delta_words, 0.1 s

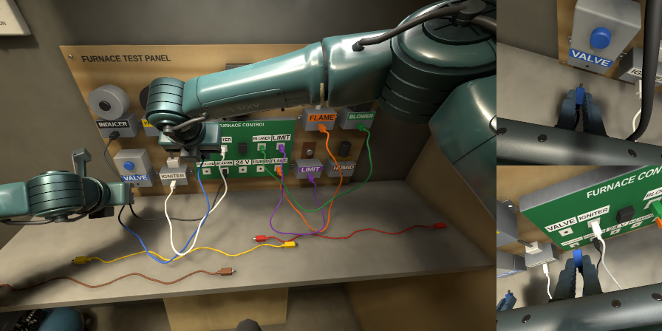R -110 259 412, -1 78 63, 100 2 -1, 12. L -320 368 377, -10 71 70, 99 0 14, 12. Base. Head 0 35. Camera 479, 0 58 81, 100 0 0

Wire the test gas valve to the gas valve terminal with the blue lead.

R left 9 down 18 away 17 ccw 5 close 12 L right 2 down 8 away 14 cw 3 tipleft 1 close 12 B500500500
